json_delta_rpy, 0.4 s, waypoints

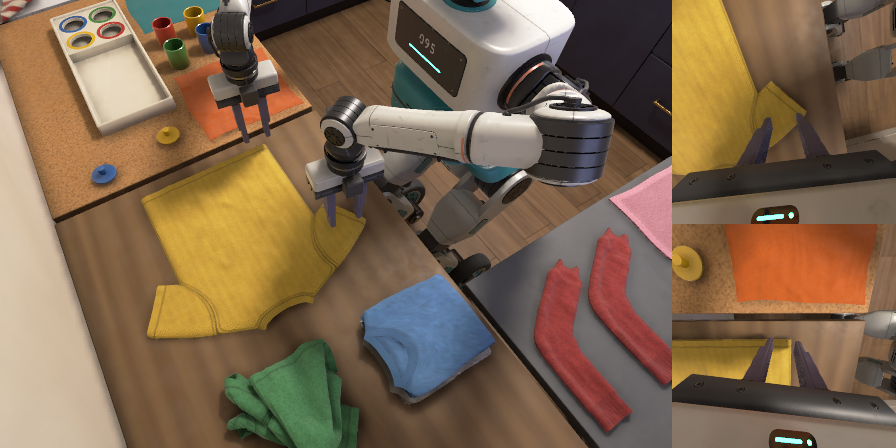R 473 -151 52, 0 -1 -100, -99 15 0, 38. L 418 139 53, 0 1 -100, -99 16 0, 45. Base. Camera 674 539 808, -26 -44 -86, -86 52 -1

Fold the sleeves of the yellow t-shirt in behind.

{"right": {"position": {"x": 6.0, "y": 15.4, "z": -18.0}, "rotation": {"roll": 0.4, "pitch": -0.2, "yaw": 9.0}}, "left": {"position": {"x": -9.0, "y": -4.5, "z": -17.9}, "rotation": {"roll": -0.3, "pitch": 0.3, "yaw": 8.9}, "grip": 0.33}}
